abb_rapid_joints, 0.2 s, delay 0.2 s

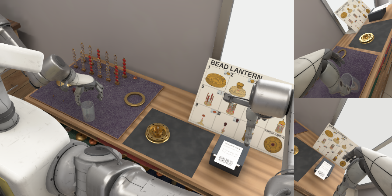R joints 62 121 -61 108 -71 51 -172, 474 -499 323, 0 0 -100, 100 0 0, 104, tips 9 -10 133, 25 112 135, 6 113 135, -11 113 131. L joints 101 69 -128 144 17 -46 102, 483 142 123, 1 -1 -100, -88 48 -1, 73, tips 11 -6 134, 26 -95 136, 7 -95 135, -11 -43 71. Torso joints 679. Base. Camera -176 -510 939, 65 37 -67, 50 -86 2
T_ROB_R: MoveAbsJ [61.9,121.2,-60.7,108.5,-70.7,51.2,-172.4], vmax, fine, tool0;
T_ROB_R: g_MoveTo 103.7;
T_ROB_R: Set_thumb [8.8,-10.0,133.1];
T_ROB_R: Set_index [24.8,112.3,134.9];
T_ROB_R: Set_middle [6.5,112.7,135.3];
T_ROB_R: Set_ring [-11.4,113.1,131.3];
T_ROB_L: MoveAbsJ [101.4,68.8,-128.2,144.3,16.7,-46.0,101.8], vmax, fine, tool0;
T_ROB_L: g_MoveTo 72.8;
T_ROB_L: Set_thumb [11.4,-6.3,133.7];
T_ROB_L: Set_index [25.8,-95.3,135.8];
T_ROB_L: Set_middle [7.2,-95.2,135.4];
T_ROB_L: Set_ring [-10.7,-43.2,70.8];
Set_torso [679.2];
Set_base [0.0,0.0,0.0];

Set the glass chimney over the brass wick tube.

T_ROB_R: MoveAbsJ [61.9,121.1,-60.7,108.5,-70.8,51.3,-172.3], vmax, fine, tool0;
T_ROB_R: Set_thumb [8.8,-9.9,133.1];
T_ROB_R: Set_index [24.9,112.2,134.9];
T_ROB_R: Set_middle [6.5,112.7,135.4];
T_ROB_R: Set_ring [-11.4,113.0,131.4];
T_ROB_L: MoveAbsJ [102.7,71.2,-131.2,144.2,15.7,-42.6,99.6], vmax, fine, tool0;
T_ROB_L: g_MoveTo 73.1;
T_ROB_L: Set_thumb [11.3,-6.8,133.6];
T_ROB_L: Set_middle [7.1,-95.4,135.4];
T_ROB_L: Set_ring [-10.7,-43.0,70.1];
